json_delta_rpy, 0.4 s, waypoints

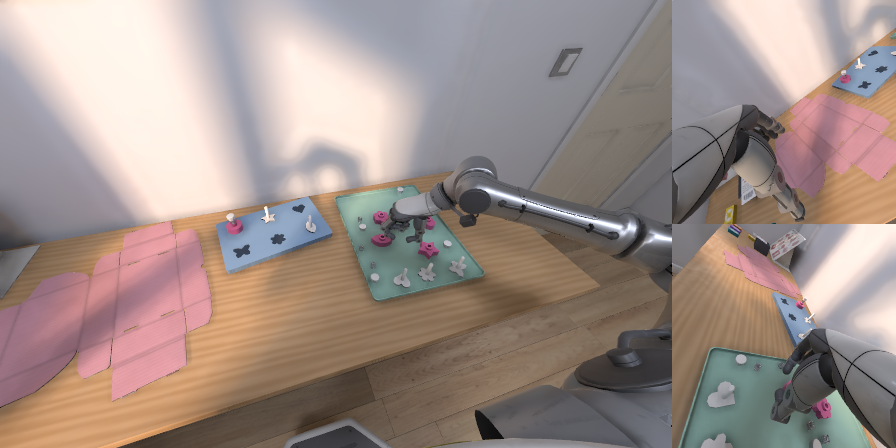R 517 -300 104, 1 2 -100, 49 87 2, 13, tips 16 30 122, 18 72 124, 7 47 80, -11 43 71. L 380 500 325, 0 0 -100, -100 0 0, 104, tips 9 10 133, 25 -112 135, 7 -113 135, -11 -113 131. Base. Head -15 44. Camera 132 -21 597, 69 -18 -70, -26 -97 0

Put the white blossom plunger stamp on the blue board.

{"right": {"position": {"x": -58.4, "y": -64.7, "z": -19.9}, "rotation": {"roll": -0.5, "pitch": 0.7, "yaw": 0.1}, "thumb": {"thumb_x": 0.3, "thumb_y": 0.4, "thumb_z": 0.0}, "middle": {"middle_x": 0.0, "middle_y": 0.0, "middle_z": -0.4}, "ring": {"ring_x": 0.0, "ring_y": 0.2, "ring_z": -0.1}}, "left": {"position": {"x": 0.0, "y": -0.1, "z": 0.1}, "rotation": {"roll": 0.1, "pitch": 0.0, "yaw": 0.0}}, "base": {"forward": -0.1, "left": 0.1, "turn_left": 0.0}}
